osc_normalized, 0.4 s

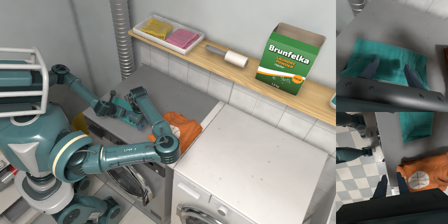R 401 -192 1015, 1 -1 -100, 99 10 0, 26. L 486 28 904, 70 8 -71, 12 -99 1, 68. Base. Camera -147 -763 1998, 53 40 -75, 61 -79 1

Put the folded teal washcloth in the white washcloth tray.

[0.000, 0.000, 0.000, 0.000, 0.000, 0.000, 0.52, 0.014, 0.004, -0.031, 0.000, 0.000, 0.000, -0.24, 0.000, 0.000, 0.000]
